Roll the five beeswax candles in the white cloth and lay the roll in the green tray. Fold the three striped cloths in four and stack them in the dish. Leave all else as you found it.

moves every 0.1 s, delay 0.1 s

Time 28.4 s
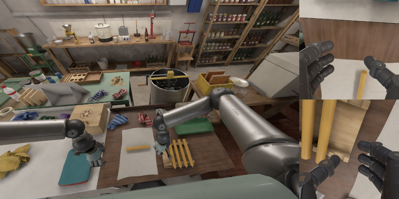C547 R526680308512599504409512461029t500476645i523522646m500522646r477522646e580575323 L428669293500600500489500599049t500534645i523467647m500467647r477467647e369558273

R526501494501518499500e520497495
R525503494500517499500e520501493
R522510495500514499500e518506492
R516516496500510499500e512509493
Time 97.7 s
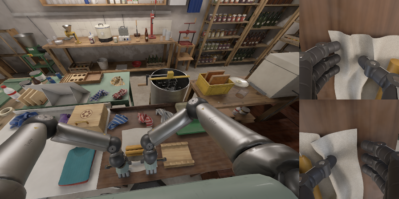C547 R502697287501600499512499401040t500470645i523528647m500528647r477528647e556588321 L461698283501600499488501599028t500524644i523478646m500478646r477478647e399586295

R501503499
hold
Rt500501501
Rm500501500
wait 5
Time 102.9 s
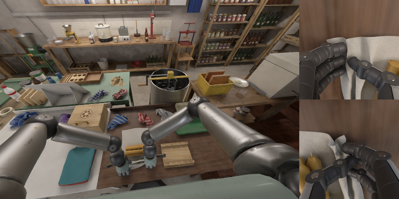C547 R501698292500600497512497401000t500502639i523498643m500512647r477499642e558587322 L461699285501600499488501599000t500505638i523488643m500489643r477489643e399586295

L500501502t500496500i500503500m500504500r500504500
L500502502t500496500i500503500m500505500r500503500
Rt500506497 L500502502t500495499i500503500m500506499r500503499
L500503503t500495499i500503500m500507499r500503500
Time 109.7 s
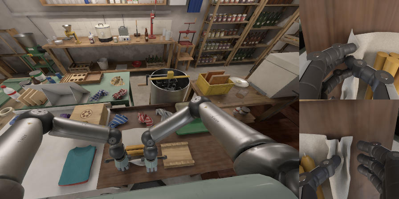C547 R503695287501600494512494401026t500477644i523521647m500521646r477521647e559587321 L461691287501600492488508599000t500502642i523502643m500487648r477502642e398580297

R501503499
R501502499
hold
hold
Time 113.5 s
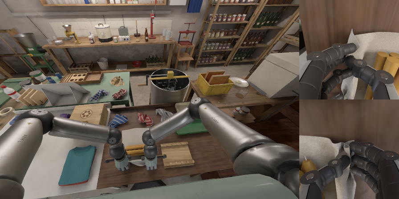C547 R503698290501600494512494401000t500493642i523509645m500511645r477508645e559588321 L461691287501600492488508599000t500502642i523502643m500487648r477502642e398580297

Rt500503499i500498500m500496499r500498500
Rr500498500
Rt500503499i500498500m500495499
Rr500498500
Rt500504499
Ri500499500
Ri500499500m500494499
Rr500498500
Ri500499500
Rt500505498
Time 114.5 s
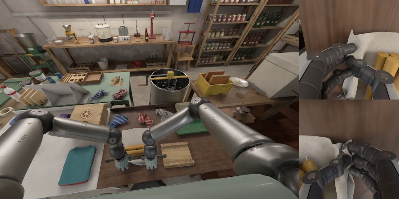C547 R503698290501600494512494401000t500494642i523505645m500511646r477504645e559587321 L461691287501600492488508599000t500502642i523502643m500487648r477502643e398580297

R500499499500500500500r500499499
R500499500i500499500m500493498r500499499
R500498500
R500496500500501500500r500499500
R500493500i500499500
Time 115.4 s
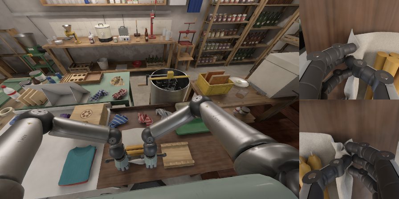C547 R502693291501600492512492401000t500495642i523504645m500512647r477503645e560585322 L461691287501600492488508599000t500502642i523502643m500487648r477502643e398580297

R499493501499500500500
R500494500m500492498
R500495500r500499500
Ri500499500
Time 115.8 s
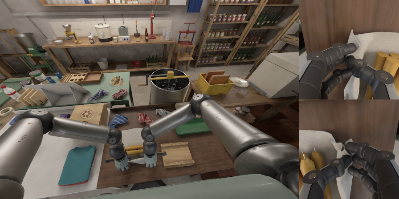C547 R502691291501600492512491401000t500495643i523504645m500511647r477503645e560583323 L461691287501600492488508599000t500502642i523502643m500487648r477502643e398580297

Rt500506498
hold
R501499499m500492497
Ri500499500m500491497r500499500
Rt500506497
hold
Rt500507497
R500498499 L500498499
R500497500 L500496500
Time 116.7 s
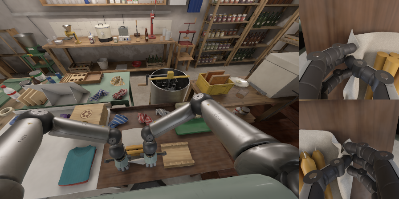C547 R502691291501600492512491401000t500495643i523502645m500512647r477502645e560583323 L461691287501600492488508599000t500502642i523502643m500487648r477502643e398580296

R500494500499500500500i500499500m500490497r500499500 L500493500499500500500
R501492501498500500500 L500491500498500500500
R501490502498500500500 L500488501498500500500
R501489502498500500500 L500486501498500500500
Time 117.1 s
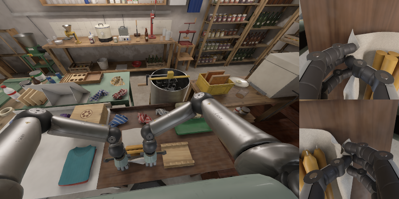C547 R502688292501599490512490401000t500495643i523502645m500512648r477501645e561581324 L461688287501600490488510599000t500502642i523502643m500487648r477502643e397578297

R500488503498500500500 L500486502497500500500
R500488504497500500500 L500486503496500500500
R500489506496500500500 L500487506496500499500t500489494
R500491509496500499500 L500489508496500499500
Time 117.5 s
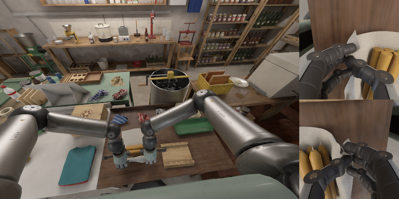C547 R502683294501599486512485402000t500495643i523502645m500512648r477501645e563578325 L461682289502599486488514598000t500502642i523502643m500487648r477502643e396574298

R499492512495500499500 L499491510495500500500
R499494512495500500500 L499493512495501500500
R500495513495500500500 L499494513495501499500r500501500
R499495513495500499500 L499494513494500499500
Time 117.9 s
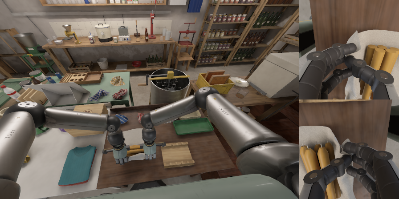C547 R501680299502598478512478403000t500495643i523502645m500512648r477501645e564575325 L460678294502598479489521597000t500502642i523502643m500487648r477502643e397571298

R499497513495500499500 L499495513494500500500
R499499513494500499500 L499498514495500500500t500489494m500517494
R499500513494500499500 L499501514494500500500
R499501512495500500500t500507497 L499503513494500499500
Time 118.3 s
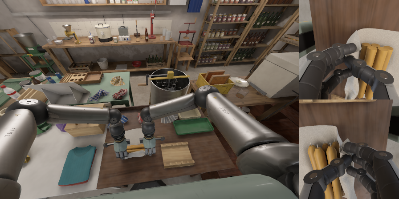C547 R501679305504595470511469405000t500495643i523502645m500512648r477501645e561574325 L459677300503595470489530595000t500501642i523502643m500487648r477503643e399570301

R500503512495500500500 L499504512494500499500i500501500
R500504512494500499500 L498504512494500500500t500489494
R499503511494500499500i500499499m500489496 L499504513495500500500m500518493
R499503511494500499500r500499500 L499505513495500500500
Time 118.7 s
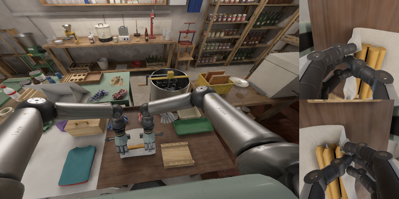C547 R500680310505592461511461409000t500495643i523502645m500512648r477501645e557575325 L458679306504592461489539591000t500501642i523502643m500487649r477503643e404571303

R500505512494500499500 L499506512494500499500r500501500
R499506511494500500500 L499507511494500499500
R499507510494500500500 L499509511494500500500
R500508509494500499500 L499510509493500500500
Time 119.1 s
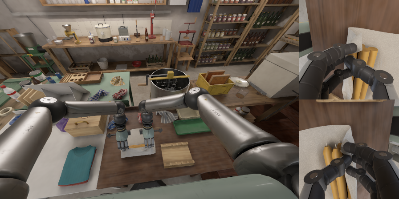C547 R499683315505588452511452413000t500495643i523501644m500512648r477500645e550577324 L458682311506588453490548587000t500501642i523503643m500487649r477504643e413574306

R500507507495500499500 L499510507494500500500
R500506506495500499500 L500509507495500499500
R500505505496500499500 L500507505496500499500
R500503503498500500500 L500504503497500500500
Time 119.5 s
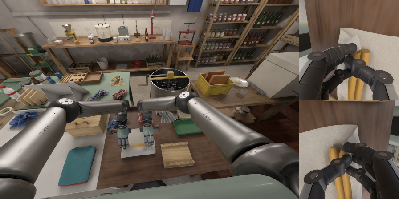C547 R499686318506583444510444418000t500495643i523501644m500512648r477500645e539581320 L457686315507583445490556583000t500501642i523503643m500487649r477504643e422578307

R500501502499500500500 L500502502t500489494
R501500500
hold
hold
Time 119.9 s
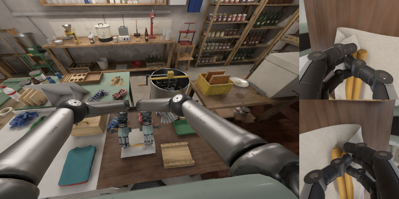C547 R499687319507582443510443419000t500495643i523501644m500512648r477500645e537581319 L457687316507582443490557581000t500501642i523503643m500486649r477504643e425579308

hold
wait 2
R501498498
hold
R501499498
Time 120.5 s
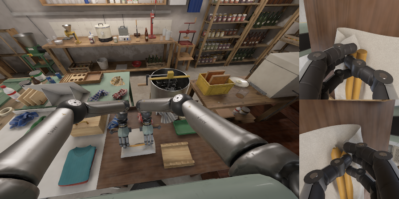C547 R499687319507582443510443419000t500495643i523501644m500512648r477500645e537581320 L457687316507582443490557581000t500501642i523503643m500486649r477504643e425579308

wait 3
Rt500502498i500504501m500493497r500504501 Lt500495497i500496501m500513495r500495501
Rt500493500i500511502m500500498r500512501 Lt500508501i500487503m500504497r500486503
Rt500487502i500515503m500504499r500516502 Lt500516503i500483504m500497498r500483504
Rt500486502i500513502m500506499r500514502 Lt500518503i500484503m500496498r500483503
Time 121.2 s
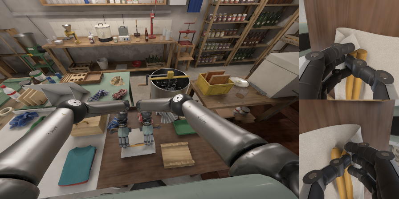C547 R499687319507582443510443419003t500491643i523509646m500512647r477508645e537581320 L457687316507582443490557581000t500506642i523493645m500488647r477494645e425579308

Rr500509501 Lt500516503
Rt500494500m500503500 Lt500508502
Rt500498500 Lt500503500
Ri500501500
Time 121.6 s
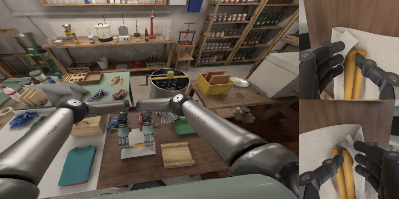C547 R499687319507582443510443419018t500481645i523516647m500517647r477517647e537581320 L457687316507582443490557581019t500519645i523484647m500483647r477484646e425579308

Lt500499500
hold
hold
hold
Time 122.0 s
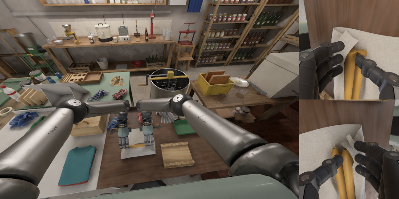C547 R499687319507582443510443419018t500481645i523517647m500517647r477517647e537581320 L457687316507582443490557581018t500519645i523483647m500483647r477483646e425579308

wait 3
L501499498
hold
hold
L500499498
hold
Rt500498500i500502500m500502500r500502500 Lt500501500i500498500m500499500r500499500
Rt500495500i500505500m500505500r500505500 Lt500505500i500495500m500495500r500495500
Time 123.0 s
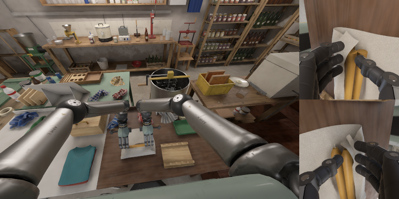C547 R499687319507582443510443419019t500481645i523517647m500517647r477517647e537581320 L457687316507582443490557581018t500519645i523483647m500483647r477483646e425579308

R501498498t500491500i500509500m500509500r500509500 L502499498t500508500i500492500m500492500r500492500
R501498498501500501500t500489500i500511500m500511500r500511500 L503499498501500500500t500511500i500489500m500489500r500489500
R501498498502500501500t500488500i500512500m500512500r500512500 L503498499t500512500i500488500m500488500r500488500
R501498497502500500500t500487500i500512500m500512500r500512500 L503498499501500500500t500513500i500488500m500488500r500488500
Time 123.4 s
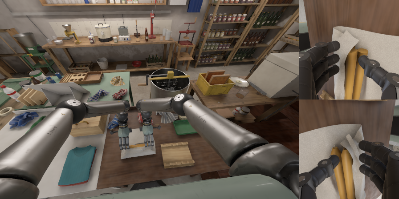C547 R499687319506583444510444418039t500471645i523528647m500528647r477528647e540581320 L458687316507583444490556582037t500528645i523473647m500473647r477473647e424579308

R500498497502500500500t500487500i500512500m500512500r500512500 L504498498502500500500t500513500i500488500m500488500r500488500
R500498498502500500500t500487500i500512500m500512500r500512500 L503498498t500513500i500488500m500488500r500488500
R500498498502500500500 L503499498502500500500i500491500r500491500
R500499498502500501500 L503499499r500494500
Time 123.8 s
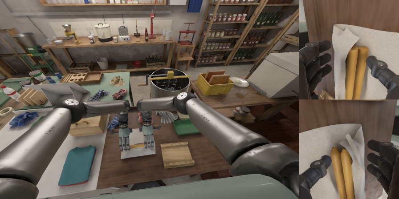C547 R498686319506584447510446416065t500458645i523541647m500541647r477541647e542580321 L459687316506584446490554583064t500541645i523460647m500460647r477460647e423578308

R500499498502500501500 L503498499502500500500
R501499499502500500500 L504499498502500500500
R501500499503500500500 L503499498502500500500
R500500498 L503499498502500500500
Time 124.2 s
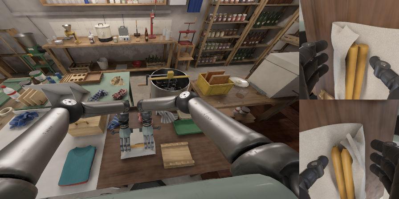C547 R498686319506586450510450414070t500456645i523543647m500543647r477543647e544579322 L461687316507585448490552585068t500544645i523458647m500458647r477457647e421578307

R500499498502500500500 L504499499503500501500
R500499499503500500500 L504499498
L503499498502500500500
R501499499502500501500 L503499499503500500500
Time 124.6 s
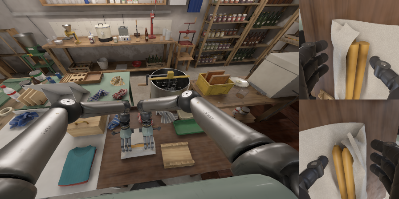C547 R498686319506588453510452413070t500456645i523543647m500543647r477543647e546579323 L462687315506587451490549586068t500544645i523458647m500458647r477457647e420577307

R500499499502500501500 L503499499503499500500
R500500499502500500500 L503500499503499500500
R500501499502500500500 L503501498503500500500
R500500499502500500500 L502501498503500501500
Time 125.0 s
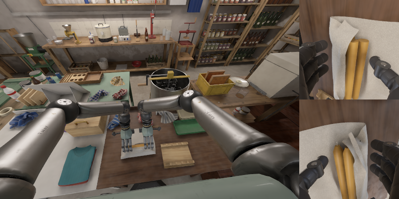C547 R498687319505589455511455411070t500456645i523543647m500543647r477543647e547579323 L463687316506589455489545589068t500544645i523458647m500458647r477457647e418577307

R501500499502500500500 L501501498502500500500
L501500499502500500500
R501500499501500500500 L501500499
hold
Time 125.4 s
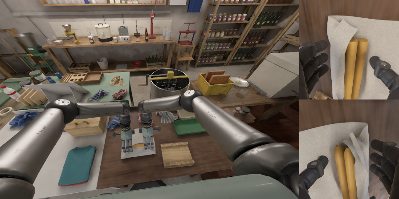C547 R498687319505590457511457410070t500456645i523543647m500543647r477543647e548579323 L463688316506590458489543590068t500544645i523458647m500458647r477457647e417577306

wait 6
R500499499
hold
hold
R501499499
hold
hold
hold
R501500499 L500500499
R501501499 L500501499
R500502499
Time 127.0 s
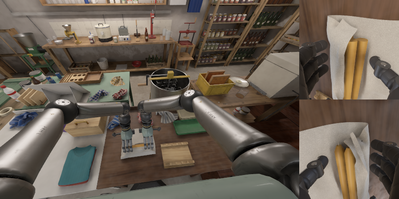C547 R498687320505590457511457410070t500456645i523543647m500543647r477543647e548579323 L463688316506590458489543590068t500544645i523458647m500458647r477457647e417577306

R500503500 L501501499
R501503500 L501502499
R501502499 L500502499
R500502499 L500502499
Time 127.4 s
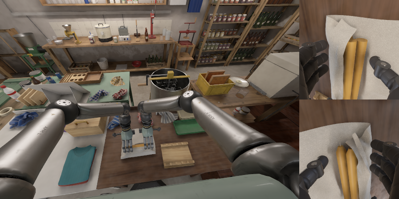C547 R498689320505590457511457410070t500456645i523543647m500543647r477543647e547580323 L464689316506590458489543590068t500544645i523458647m500458647r477457647e418578306

Le505498502
R500500499 L500500499
hold
hold
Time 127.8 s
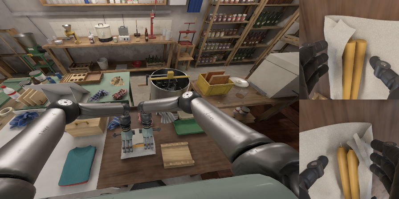C547 R498690320505590457511457410070t500456645i523543647m500543647r477543647e547580322 L463690316506590458489543590068t500544645i523458647m500458647r477457647e418578307

hold
hold
hold
R500499500
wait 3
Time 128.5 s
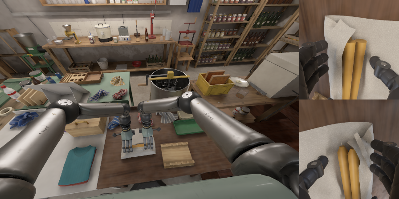C547 R497690320505590457511457410070t500456645i523543647m500543647r477543647e546580322 L463690316506590458489543590068t500544645i523458647m500458647r477457647e418578307

hold
L501500499
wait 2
L500500499
L500501499
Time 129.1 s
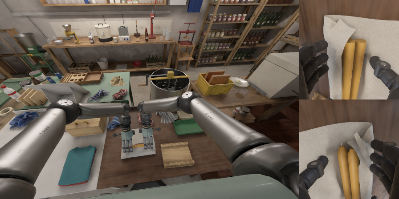C547 R497690320505590457511457410070t500456645i523543647m500543647r477543647e546580322 L463690316506590458489543590068t500544645i523458647m500458647r477457647e418578307

hold
L501500498
L501501498
hold
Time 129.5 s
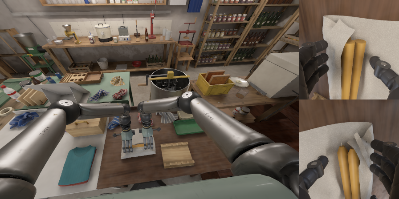C547 R497690320505590457511457410070t500456645i523543647m500543647r477543647e546580322 L464691316506590458489543590068t500544645i523458647m500458647r477457647e419578307

L500500499
L500500499
L500501499
hold
L501500499
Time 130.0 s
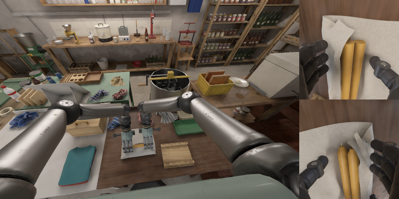C547 R497690320505590457511457410070t500456645i523543647m500543647r477543647e546580322 L463692316506590458489543590068t500544645i523458647m500458647r477457647e419579306

L501501499
hold
L500500499
L500500499
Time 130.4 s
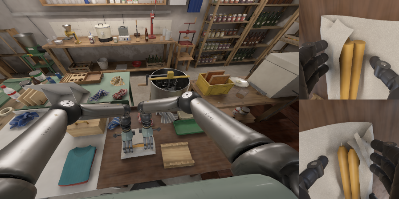C547 R497690320505590457511457410070t500456645i523543647m500543647r477543647e546580322 L463692316506590458489543590068t500544645i523458647m500458647r477457647e419579306

hold
L500500499
hold
L501500499
hold
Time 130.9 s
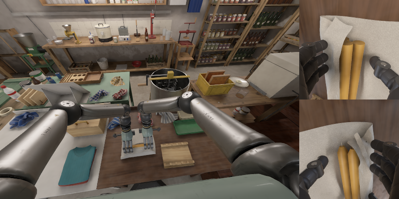C547 R497690320505590457511457410070t500456645i523543647m500543647r477543647e546580322 L463693316506590458489543590069t500544645i523457647m500457647r477457647e419579306

hold
hold
hold
Li500499500
Lm500499500
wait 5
R501500499
hold
R500500498
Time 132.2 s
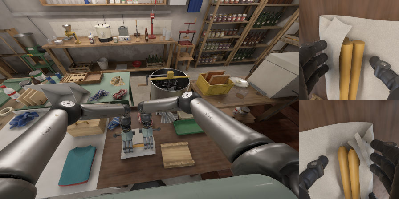C547 R498690320505590457511457410070t500456645i523543647m500543647r477543647e546580322 L463693316506590458489543590069t500544645i523457647m500457647r477457647e420579306

R500501498
hold
R501500499
R501500499
R501501499
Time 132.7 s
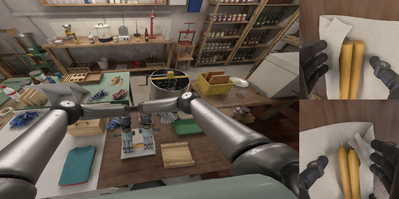C547 R497691320505590457511457410070t500456645i523543647m500543647r477543647e546581322 L463693316506590458489543590069t500544645i523457647m500457647r477457647e420579306

hold
R501500499
R501501499
R500499499
